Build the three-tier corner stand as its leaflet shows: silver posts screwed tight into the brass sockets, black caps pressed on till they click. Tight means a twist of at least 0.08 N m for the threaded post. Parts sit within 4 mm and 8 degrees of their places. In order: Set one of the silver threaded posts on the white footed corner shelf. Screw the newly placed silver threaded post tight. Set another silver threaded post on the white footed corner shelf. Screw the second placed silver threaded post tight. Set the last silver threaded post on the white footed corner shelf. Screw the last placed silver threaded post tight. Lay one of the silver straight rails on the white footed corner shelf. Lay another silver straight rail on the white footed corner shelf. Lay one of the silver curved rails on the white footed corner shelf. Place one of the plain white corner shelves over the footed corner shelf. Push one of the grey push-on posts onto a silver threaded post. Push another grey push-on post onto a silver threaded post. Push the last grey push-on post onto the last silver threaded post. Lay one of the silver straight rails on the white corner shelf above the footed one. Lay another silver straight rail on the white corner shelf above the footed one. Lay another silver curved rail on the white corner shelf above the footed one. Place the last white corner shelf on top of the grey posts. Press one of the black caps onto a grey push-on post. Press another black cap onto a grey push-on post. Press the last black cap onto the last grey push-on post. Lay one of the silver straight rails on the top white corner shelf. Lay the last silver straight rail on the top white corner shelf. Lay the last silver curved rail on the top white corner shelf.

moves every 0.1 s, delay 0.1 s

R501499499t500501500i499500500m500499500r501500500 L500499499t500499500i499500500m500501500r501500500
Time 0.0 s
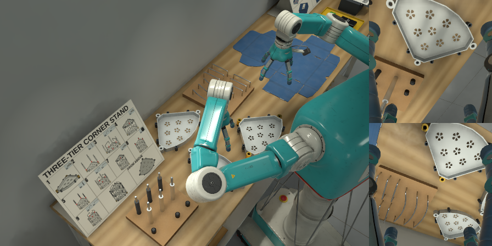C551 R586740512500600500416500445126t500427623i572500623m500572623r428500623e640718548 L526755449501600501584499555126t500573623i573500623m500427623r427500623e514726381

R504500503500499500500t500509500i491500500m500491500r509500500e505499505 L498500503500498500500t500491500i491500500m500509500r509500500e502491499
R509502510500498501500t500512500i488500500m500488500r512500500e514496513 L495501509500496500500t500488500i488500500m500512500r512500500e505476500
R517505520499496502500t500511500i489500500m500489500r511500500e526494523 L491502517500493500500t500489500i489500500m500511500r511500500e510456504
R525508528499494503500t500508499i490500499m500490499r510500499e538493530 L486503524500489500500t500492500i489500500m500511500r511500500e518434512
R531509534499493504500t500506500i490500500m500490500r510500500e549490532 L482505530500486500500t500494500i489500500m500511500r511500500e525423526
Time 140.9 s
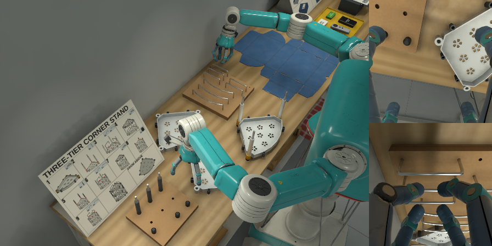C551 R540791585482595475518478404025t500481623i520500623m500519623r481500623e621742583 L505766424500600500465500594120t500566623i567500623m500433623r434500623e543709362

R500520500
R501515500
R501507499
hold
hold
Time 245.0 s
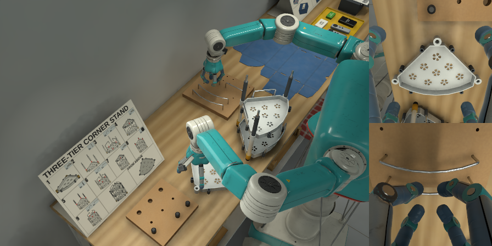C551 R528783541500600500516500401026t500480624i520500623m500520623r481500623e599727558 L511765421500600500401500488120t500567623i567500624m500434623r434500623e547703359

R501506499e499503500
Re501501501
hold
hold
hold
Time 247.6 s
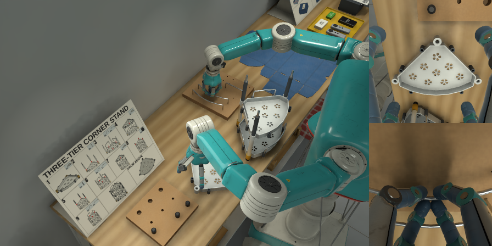C551 R528801541500600500516500401009t500486623i513500624m500509624r491500624e598736557 L511765421500600500401500488120t500567623i567500624m500434623r434500623e547703359

Rt500524484i464500472m500467470r532500470
Rt500515491i473500481m500476480r523500481
Rm500475480r524500481
Rt500515490i473500480m500475479r525500480
Rt500515489i472500478m500474478r526500478
Rt500516488i471500477m500473476r527500477
R501496500t500517488i470500476m500472476r528500476
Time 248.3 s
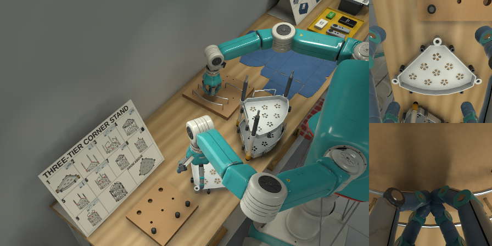C551 R528801541500600500516500401000t500492621i508500622m500505622r495500622e598736557 L511765421500600500401500488120t500567623i567500624m500434623r434500623e547703359

R501491500t500517487i469500475m500471474r529500475
R500485499t500518486i468500473m500470473r530500473
R500482499t500519486i468500472m500469472r530500472
R500477500t500519485i467500471m500468470r531500471
R501469500t500520484i466500469m500468469r532500469
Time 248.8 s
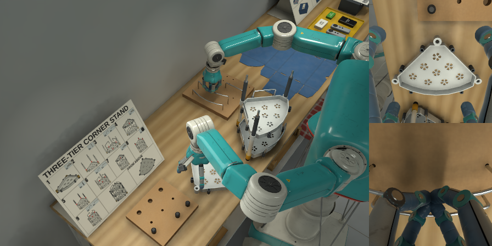C551 R528795541500600500515500401000t500492621i508500622m500505622r495500622e598733557 L511765421500600500401500488120t500567623i567500624m500434623r434500623e547703359

R501458499
R501448500
R501442500e501469495
R501440500e500468491
R501440500e499470487
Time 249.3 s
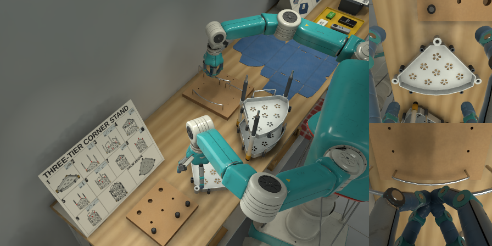C551 R528772541500600500516500401000t500492621i508500622m500505622r495500622e599721557 L511765421500600500401500488120t500567623i567500624m500434623r434500623e547703359

R500440499
R502439497500498500500
R507442493500496500500
R515448486500491500500
R526457475500483500500
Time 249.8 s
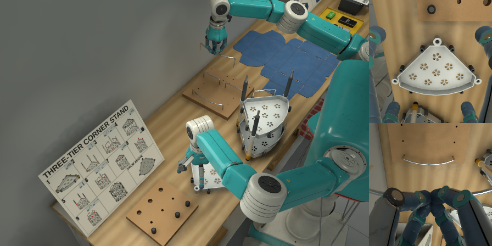C551 R530737539500600499520500402000t500492621i508500622m500505622r495500622e599706548 L511765421500600500401500488120t500567623i567500624m500434623r434500623e547703359

R534472467500477499500e518480519
R539487463500474499500e519487523
R541499460499473500500e515495523
R541504459499472500500e511500518
R542506458499471499500e508501512
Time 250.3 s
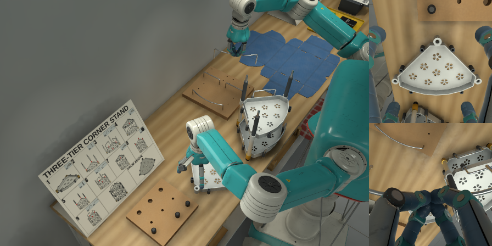C551 R549728521500600500561500421000t500492620i508500622m500505622r495500622e607697557 L511765421500600500401500488120t500567623i567500624m500434623r434500623e547703359

R543506458498471499500
R543506458498471499500
R543506458499471499500
R543506457499471499500e495500493
R542507458498472500500e494499490
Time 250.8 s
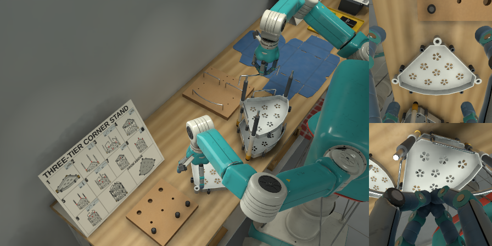C551 R573732499502600499594498465000t500492620i508500622m500505622r495500622e609698560 L511765421500600500401500488120t500567623i567500624m500434623r434500623e547703359

R540512460498473500500e491502487
R538522463498475499500
R531531470498480499500
R520539480498487499500
R511538489499493499500
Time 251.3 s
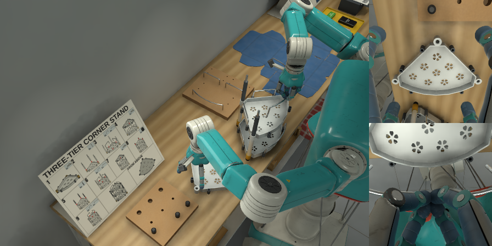C551 R593745480503600497600497509000t500492620i508500622m500505622r495500622e603701553 L511765421500600500401500488120t500567623i567500624m500434623r434500623e547703359

R505529496499497499500
R501516499
R501506500500500500500
hold
hold
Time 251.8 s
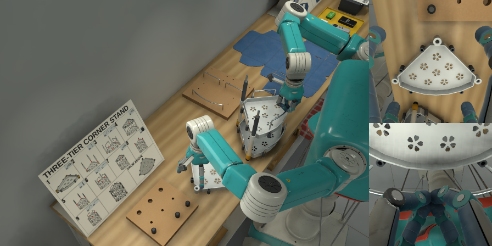C551 R594756479505600496599496514000t500492620i508500622m500505622r495500622e600709553 L511765421500600500401500488120t500567623i567500624m500434623r434500623e547703359

hold
R502502500
R504505500
R504507500
R502506500
R501503500
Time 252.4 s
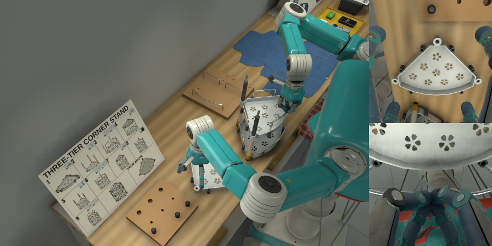C551 R595758479505600496599496514000t500492620i508500622m500505622r495500622e600710553 L511765421500600500401500488120t500567623i567500624m500434623r434500623e547703359

Re501497500
hold
hold
R501500500
R501502500
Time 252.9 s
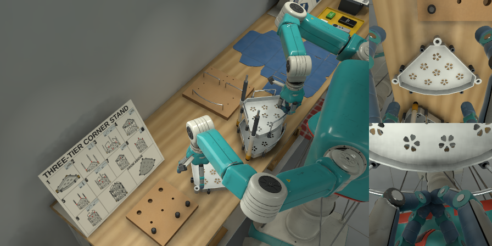C551 R596759479505600496599496514000t500492620i508500622m500505622r495500622e600710553 L511765421500600500401500488120t500567623i567500624m500434623r434500623e547703359

R501504499
R501505499
R501507500
R501507500
R501506500
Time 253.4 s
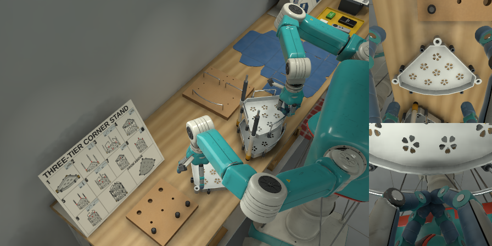C551 R596762479505600496599496514000t500492620i508500622m500505622r495500622e599711553 L511765421500600500401500488120t500567623i567500624m500434623r434500623e547703359

R501505500
hold
hold
hold
Rt500518486i469500473m500470472r529500473 L504504505
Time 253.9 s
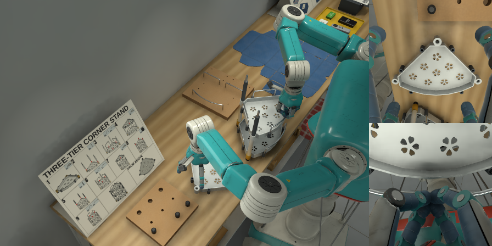C551 R596765479505600496599496514000t500492620i508500622m500505622r494500622e599713553 L511765421500600500401500488120t500567623i567500624m500434623r434500623e547703359

Rt500507495i484500488m500485488r515500488 L508511511
Rt500494501i504500499m500506499r494500499 L513520519
R501498500t500488503i511500502m500514502r487500502 L517528527
R501492500t500487503i513500502m500516502r485500502 L521534532
R501484500t500490503m500514503r487500503 L523536534
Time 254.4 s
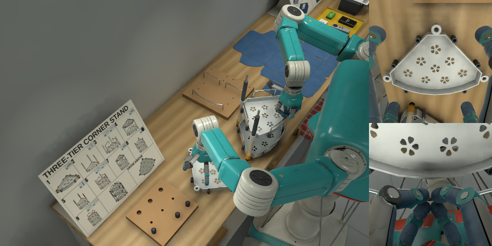C551 R596764479505600496599496514013t500486622i513500622m500512622r488500622e599713553 L517776431500600499401500488120t500567623i567500624m500434623r434500623e544705364

R501477500t500497501i505500501m500505501r494500501 L523535533501500500500
R500471499500501501500i501500500r499500500 L520530529
R500461500501501502500t500501500r501500500 L515522522e492508523
R501451503502501502500i499500500m500499500 L510514514e495505517
R500447514501506502500 L505506506e498502508
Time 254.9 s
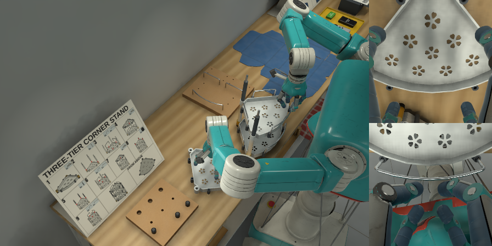C551 R595748479503600497599498513027t500480623i520500623m500520623r480500623e601705553 L526793447500600499401500488120t500567623i567500624m500434623r434500623e536711380

R497451526500512503500 L502501501
R495469542498518503500e529489535
R494489554497523503500e535501547
R493505560496525502500e538513550
R493513560495525502500e540519547
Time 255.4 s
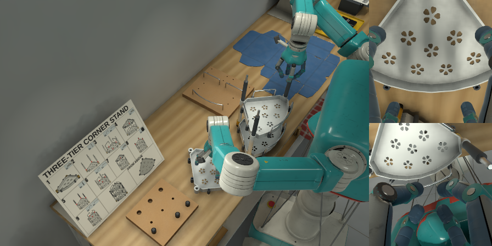C551 R592732500496600494598503481026t500480623i519500623m500520623r481500623e614697567 L527794448500600500401500488120t500567623i567500624m500434623r434500623e536712382

R493515559495525501500e542520542
R494515558495525501500
R494515558495525500500
R493515559494524500500
R493515559494524500500
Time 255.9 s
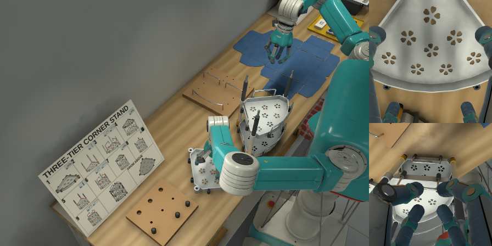C551 R587741532491599486579499438026t500480623i519500623m500520623r481500623e637707589 L527794448500600500401500488120t500567623i567500624m500434623r434500623e536712382

R493515559494525499500
R494515558493525499500e533509509
R493515558493524499500e527506506
R493516558493524498500
R494519555493523498500
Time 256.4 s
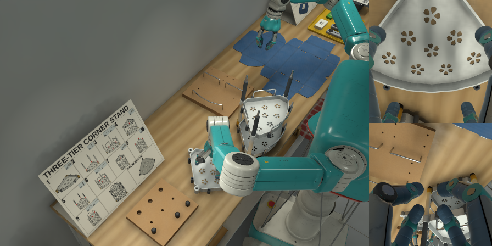C551 R582750565485597479542487410026t500480623i519500623m500520623r481500623e657714597 L527794448500600500401500488120t500567623i567500624m500434623r434500623e536712382

R495528545495518498500
R497534532496513499500
R499530516498507500500
R500521506500503500500
R500511501
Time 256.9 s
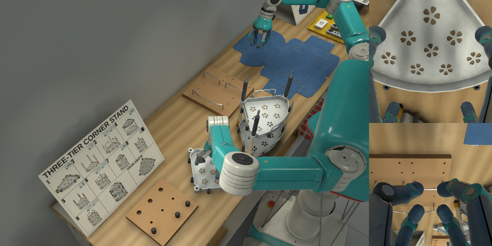C551 R579765583482595475518478404026t500480623i519500623m500520623r481500623e661721599 L527794448500600500401500488120t500567623i567500624m500434623r434500623e536712382

hold
R501499499
hold
L501500500
L500508500
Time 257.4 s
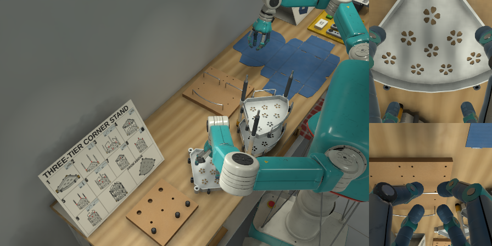C551 R579768583482595475517478404026t500480623i519500623m500520623r481500623e661722599 L527794448500600500401500488120t500567623i567500624m500434623r434500623e536712382

L500517500
L500525499
L500529499
L501527500
L501520500
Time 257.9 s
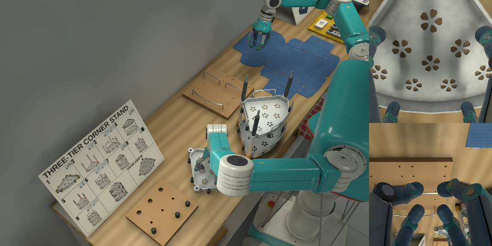C551 R579768583482595475517478404026t500480623i519500623m500520623r481500623e661722599 L526806448500600499401500488120t500567623i567500624m500434623r434500623e534718384

L501511499
hold
hold
L501498500
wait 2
Lt500512497i510500497m500491498r491500498
Lt500517493i516500493m500484494r484500494
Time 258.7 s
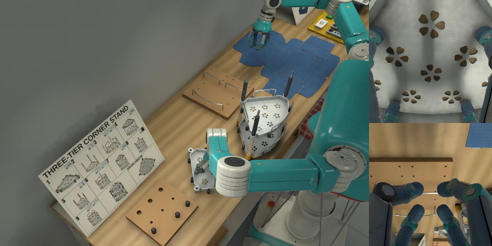C551 R579768583482595475517478404026t500480623i519500623m500520623r481500623e661722599 L526811448500600500401500488120t500567623i567500624m500434623r434500623e533721385

Lt500517492i516500492m500484493r484500493
Lt500517489i516500491m500486493r486500493
Lt500518488i516500491m500484491r485500491
Lt500517488r484500491
Lt500516489
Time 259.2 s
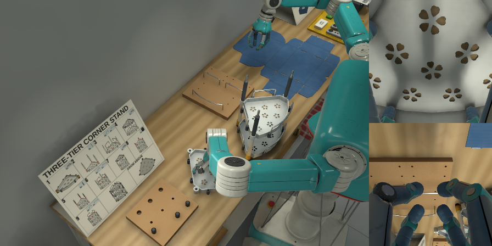C551 R579768583482595475517478404026t500480623i519500623m500520623r481500623e661722599 L526811448500600500401500488126t500577619i575500621m500425621r424500620e533722385

Lt500519488
Lt500522487
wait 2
L500490500
L500482500
L500477500
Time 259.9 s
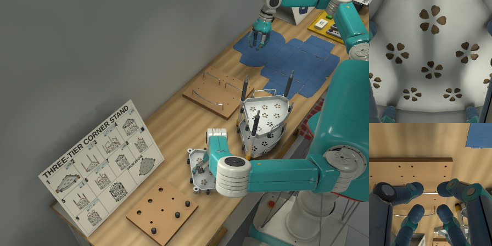C551 R579768583482595475517478404026t500480623i519500623m500520623r481500623e661722599 L526810448500600500401500488126t500578620i575500621m500425621r424500621e533721385

L501478500
L501485500
hold
hold
hold
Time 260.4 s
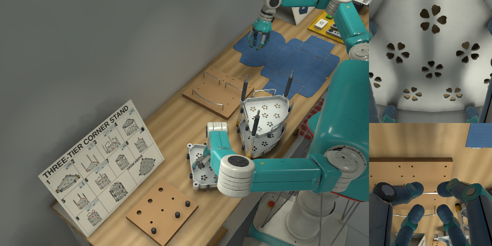C551 R579768583482595475517478404026t500480623i519500623m500520623r481500623e661722599 L526802448500600500401500488126t500578620i575500621m500426621r424500621e534717383

L501490500
L500479500
L500465500
L500454500500499500500e508475493
L500445500
